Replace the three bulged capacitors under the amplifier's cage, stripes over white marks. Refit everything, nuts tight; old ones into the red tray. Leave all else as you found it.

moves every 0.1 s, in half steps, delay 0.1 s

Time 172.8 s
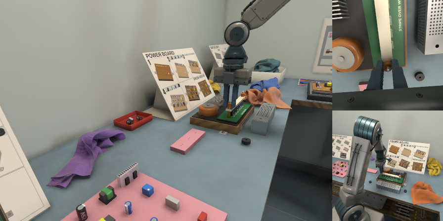C520 R556555407500600500581500441014e622443386

hold
hold
R500500500500500500514
R500500500500500500512
hold
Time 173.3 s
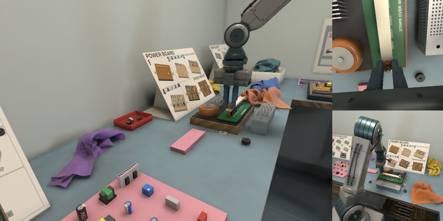C520 R556556407500600500581500441014e622443386

hold
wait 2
R500492500
R502482501
R502468501
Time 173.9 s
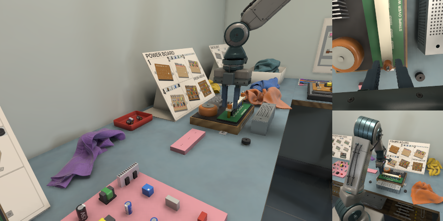C520 R556555407500600500581500441026e622443386

R503458499
R518452501
R538454507
R567472513
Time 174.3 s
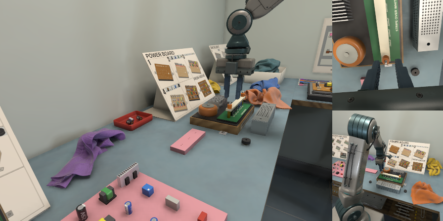C520 R559546407500600500581500441026e626440381

R589492515500500500540
R600500516
R601502515
R589514515
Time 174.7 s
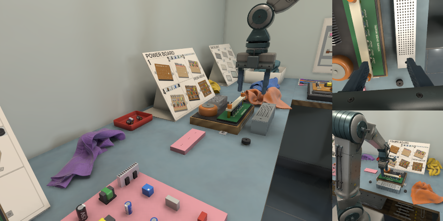C520 R578544410500600500581500441066e636435371

R574528512
R544534508
R520532503
R504520500
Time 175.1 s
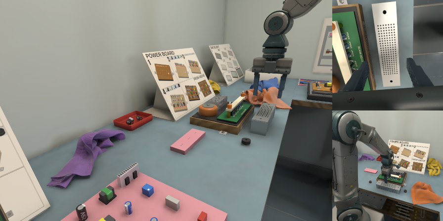C520 R591549412500600500581500441066e640433366

hold
R500500500
hold
R500502500
R500516500
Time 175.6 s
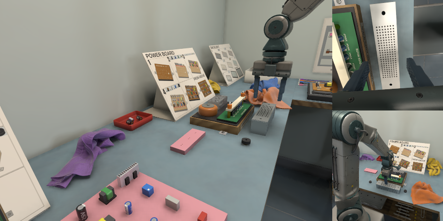C520 R591551412500600500581500441066e640434368

R502534501
R502556501
R502568501
R500562500
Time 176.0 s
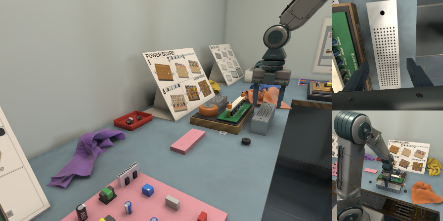C520 R591560412500600500581500441066e638436374

R500544500
R500522500
hold
hold
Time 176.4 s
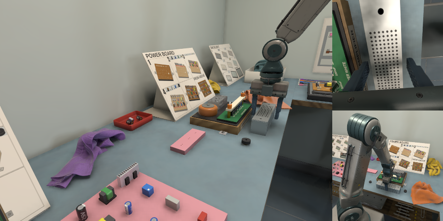C520 R591568412500600500581500441066e635439383

hold
R500500500500500500474
hold
hold
hold
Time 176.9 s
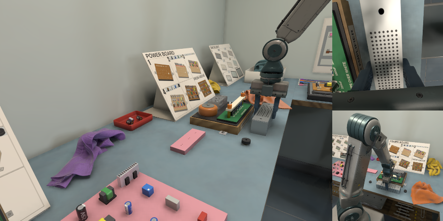C520 R591568412500600500581500441047e635439382

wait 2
R500484500
R500464500
R500438500
R499418502
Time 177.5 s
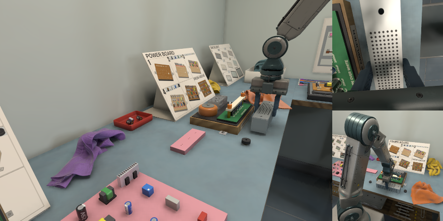C520 R591565412500600500581500441048e636438380

R496410502
R491412504
R473424514
R450436524
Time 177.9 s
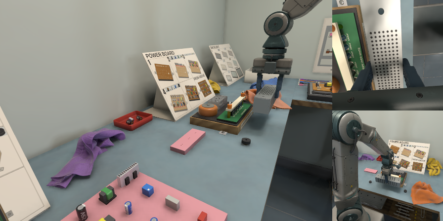C520 R590547413500600500581500441048e640433365

R429462536
R419486540e479520581
R426506537
R442520530
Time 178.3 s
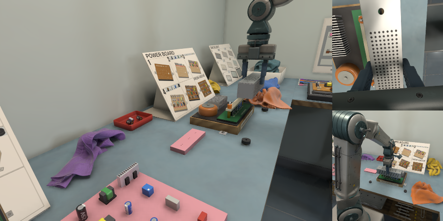C520 R577538419501600500581499441048e637435373

R465542516
R484558507
R499554502
R500536500
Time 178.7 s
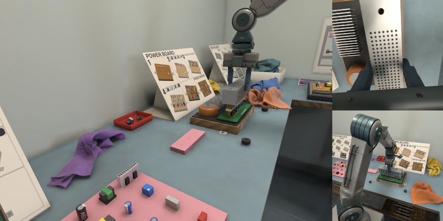C520 R568546424500600500581500441048e632440386

R500516500
R500504500
hold
hold
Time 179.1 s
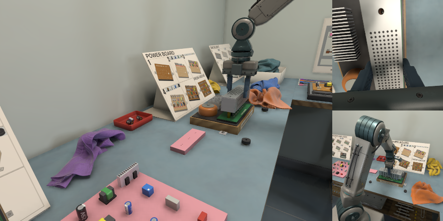C520 R568551424500600500581500441048e631442388

R501510498
R503520499
R500522500
R500518500
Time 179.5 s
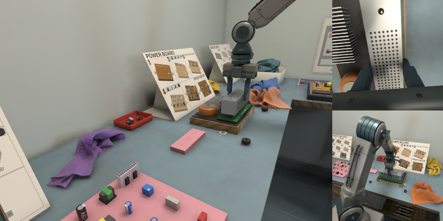C520 R569554424500600500581500441048e630442389

R500516500
R501514498
R500510500
hold
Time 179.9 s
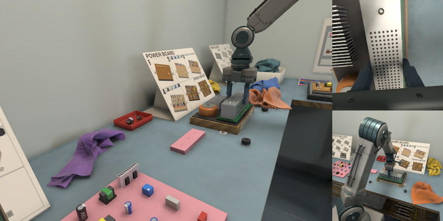C520 R569558424500600500581500441048e629444391

hold
R500500500500500500516
hold
hold
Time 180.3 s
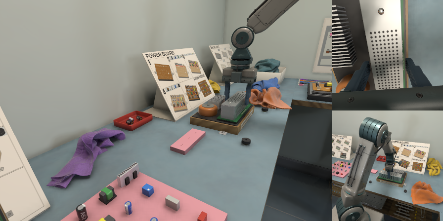C520 R568558424500600500581500441064e629444391

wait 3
R500492500
R500482500
R500468500
R504456500
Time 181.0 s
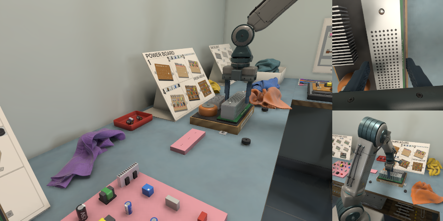C520 R568555424500600500581500441064e629443390

R518448509500502500500
R536450517500504500500
R562468533500508500500
R584488542500512500474
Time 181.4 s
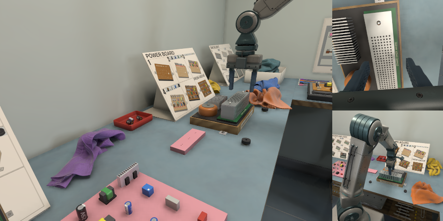C520 R574545426500600500580500439064e634440384

R595498548500514500500
R597502548500514500500
R595510548500516500500
R590524545498516499500
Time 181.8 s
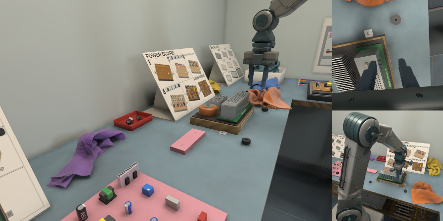C520 R594545436499600500573501431038e641437381

R571548536501514498500
R550568526501510498500
R528564512
R510546506500502500500
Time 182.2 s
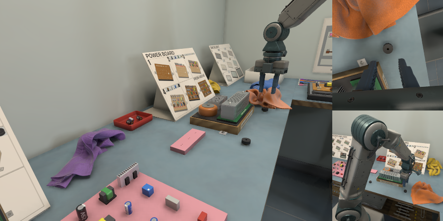C520 R608556443500600500566500425038e645439386

R500522500
hold
hold
hold
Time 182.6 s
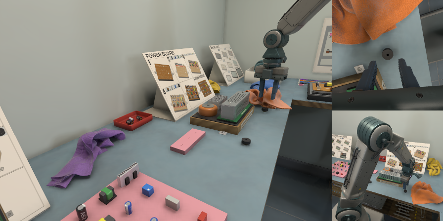C520 R608560443500600500566500425038e644441390

R500512500500498500500
R500528500500496500500e504512521
R502548501500494500500e503520534
R502558501500492500500
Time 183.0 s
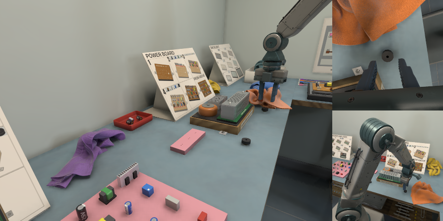C520 R608564443500600500567500426038e645442392

R498552499
R498536499
R501518498
hold
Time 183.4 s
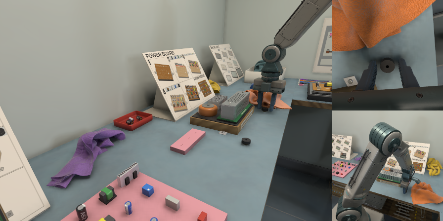C520 R608574443500600500570500428038e643447400

hold
hold
R499498502500500500478
hold
R500500500
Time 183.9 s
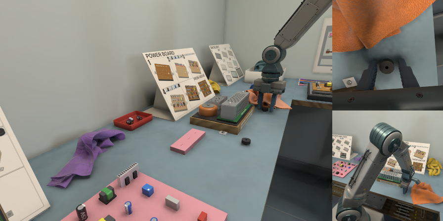C520 R608574443500600500570500428033e643447400

hold
hold
hold
R500484500
R500464500500498500500
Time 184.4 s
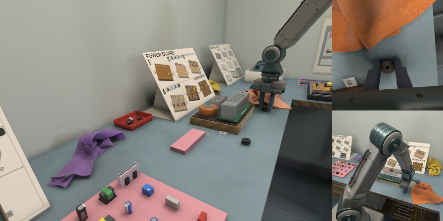C520 R608574443500600500570500428024e643447400

R500438500500494500500
R500420500500484500500
R500412500500462500500
R496414500500438500500
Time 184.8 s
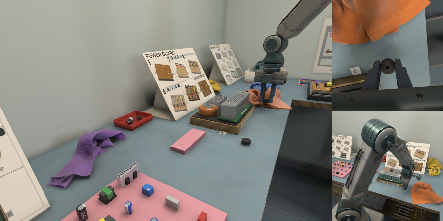C520 R608562443500600500574500432024e646442392

R480418497500418500500
R463422496500408500500
R438442495500404500500
R420466493500406500500
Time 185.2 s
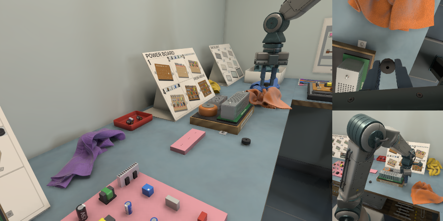C520 R604544443500600500598500482024e648438383

R411486493500420500500
R415496493500438500500
R436500494500462500500
R458500496500484500500
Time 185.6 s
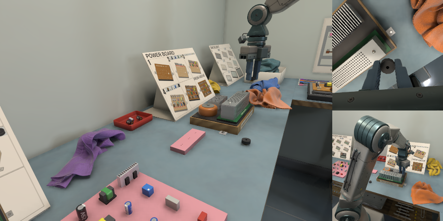C520 R587539441500600500592500540024e646441390

R480500497
hold
hold
R500500500
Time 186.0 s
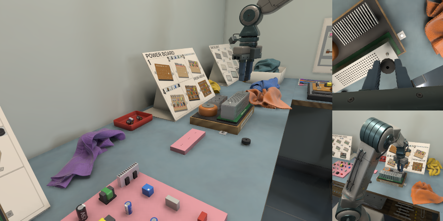C520 R581540441500600500589500546024e643443392

hold
R500510500
R500522500
R498534499
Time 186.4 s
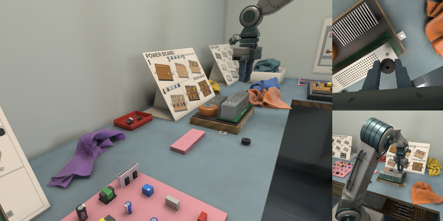C520 R581541441500600500589500546024e643443393

R498542499
R500536500
R500522500
R500514500
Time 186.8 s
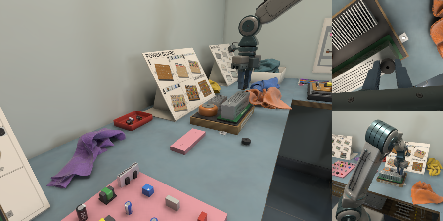C520 R581549441500600500589500546024e642445397

R500512500
hold
hold
R500502500500546500500
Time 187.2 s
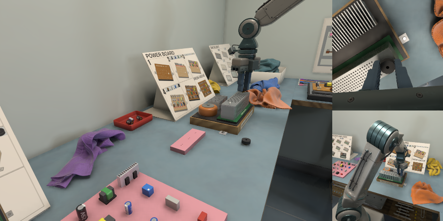C520 R581550441500600500589500546024e642446398

R500502500500592500500
R500502500500612500500
R500502500499614502500
R500502500500616500500
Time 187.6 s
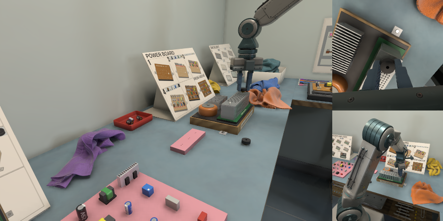C520 R581550441500600500599500484024e638444395

R500502500500614500500
R500502500500614500500
R498502499500614500500
R498502499499614502500e485498491
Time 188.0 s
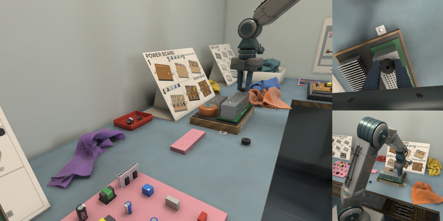C520 R581550441500600500554500416024e634442390

R498502499499614502500
R500502500499614502500
R500502500498614499500
R500502500498614499500
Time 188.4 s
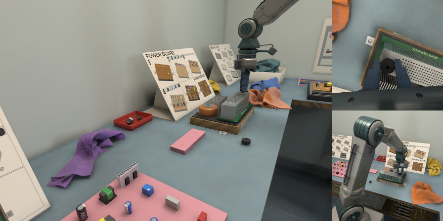C520 R581550441500600501473500404024e630442387

R500502500499614502500
R500502500499614502500
R500502500500614500500
R500502500500614500500
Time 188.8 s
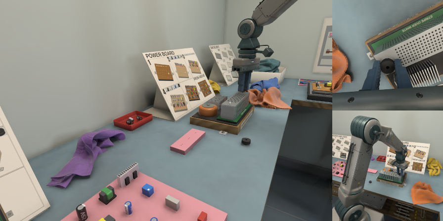C520 R581550441500600500410500456024e626441384

R500502500500614500500
R500502500499614502500
R500502500499614502500
R500502500500614500500
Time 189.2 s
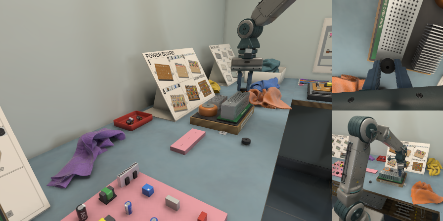C520 R581550441500600500407500538023e623441382

R500502500500614500500
R500502500499614502500e489502495
R500502500499614502500
R500502500500614500500
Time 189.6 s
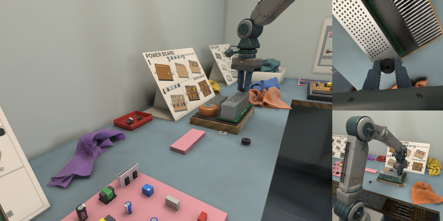C520 R581550441500600500467500594023e619441379

R500502500498614499500
R500502500499614502500
R500502500500610500500
R500502500500586500500
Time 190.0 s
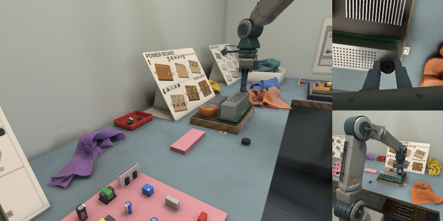C520 R581550441500600500548500588023e616442377

R500502500500562500500
R500502500499550502500
R500504500499546502500e477506488
R501504498500540500500e458512477
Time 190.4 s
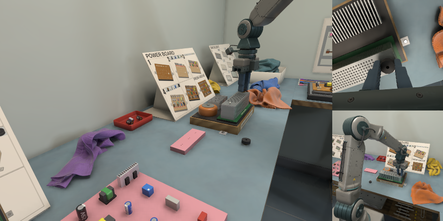C520 R581550441500600500583500556023e613442375

R500502500500524500500
hold
hold
R500502500500500500514
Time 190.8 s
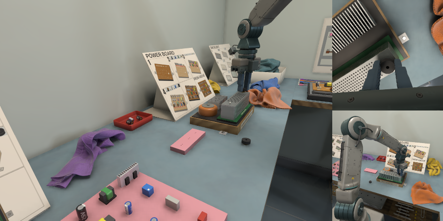C520 R581550441500600500590500543023e608444372

hold
R500502500
hold
R500500500500484500500e491504495
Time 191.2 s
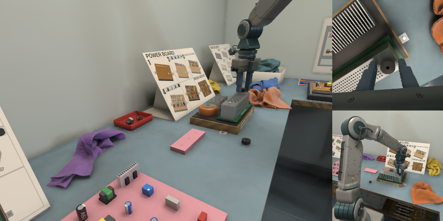C520 R581551441500600500590500543037e607444372

R500500500500442500500
R500500500500402500500
R502498501500384500500
R500500500500382500500
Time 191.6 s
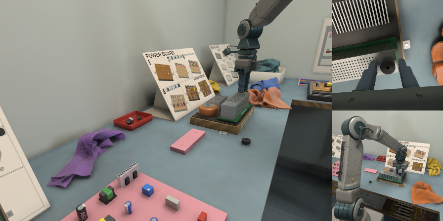C520 R581551441500600500559500581037e608444373

R498500499500382500500
R500500500500384500500
R500500500500384500500
R500500500500382500500
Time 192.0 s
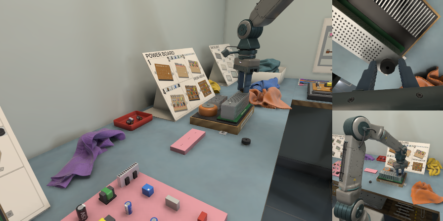C520 R581551441500600500476500597037e613442376

R500498500500382500500
R500498500500382500500
R500500500500382500500
R500500500500384500500
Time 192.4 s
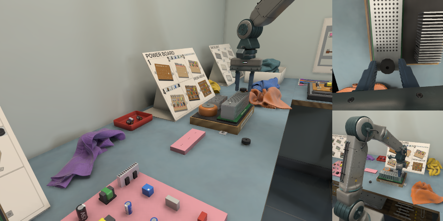C520 R581550441500600500410500544037e617442378

R502500501500384500500
R500500500500382500500
R500500500500382500500
R500500500500382500500
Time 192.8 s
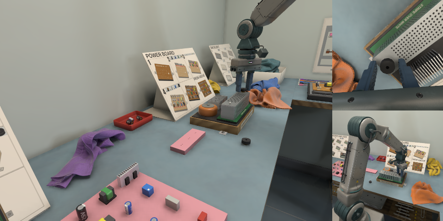C520 R581551441500600500409500459037e621442381

R500500500500382500500
R500500500500384500500
R500500500502384501500
R500500500502382501500
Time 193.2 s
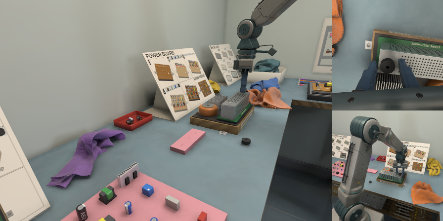C520 R581551441500600500472500404037e625442384

R500500500500382500500
R500500500501382498500
R500500500500384500500
R501500498500384500500
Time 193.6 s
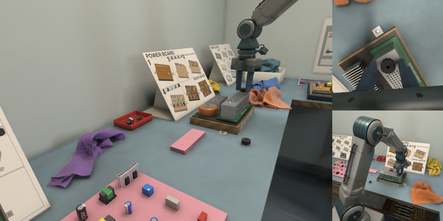C520 R581551441500600500555500417037e628442386

R502500501502382501500
R500500500502382501500
R500498500500382500500
R500500500500382500500
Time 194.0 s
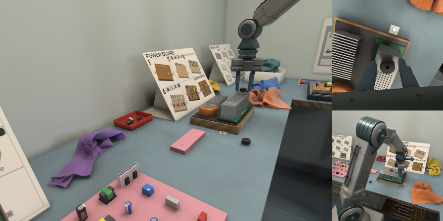C520 R581551441500600500599500489037e632442389

R500500500500384500500e526506523
R500500500500398500500
R500500500502440501500
R500500500
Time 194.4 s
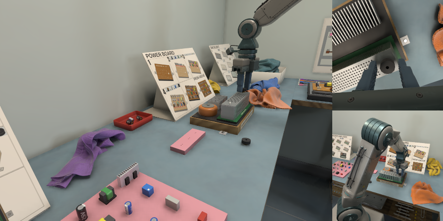C520 R581551441500600500579500562037e637444394

R500498500500498500500
hold
hold
R500500500500502500479
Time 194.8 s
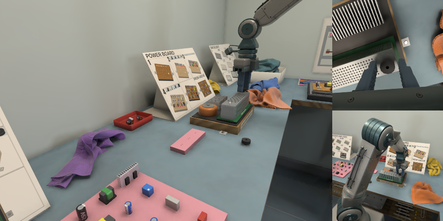C520 R581550441500600500577500564037e638444394

hold
R500500500500500500500
hold
R500500500500514500500
R500500500500558500500
